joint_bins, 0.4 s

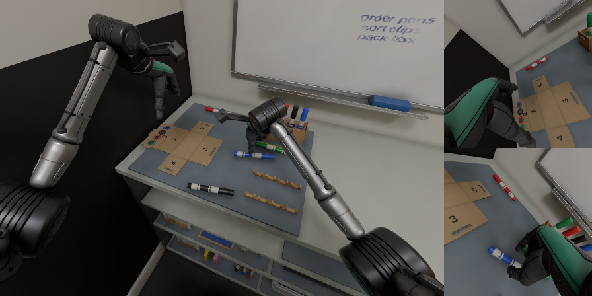R joints 42 13 -30 95 6 -89 37, 596 -114 61, 0 0 -100, 99 -14 0, 18, tips 15 24 124, 15 70 125, 6 44 74, -10 40 66, -21 39 60. L joints 62 17 -26 88 30 -93 14, 630 130 203, 1 1 -100, -97 23 -1, 96, tips 15 12 123, 21 -106 124, 4 -106 125, -13 -107 122, -28 -104 102. Torso joints 235. Base. Head -2 36. Camera 146 -3 490, 72 -3 -69, -3 -100 0

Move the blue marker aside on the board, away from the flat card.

121 130 127 124 124 138 130 48 128 128 128 128 128 128 128 128 128 128 128 128 128 128 128 128 128 128 128 128 128 128 255 128 128 128 128 128 128 128 128 128 128 128 128 128 128 128 128 128 128 128 128 128
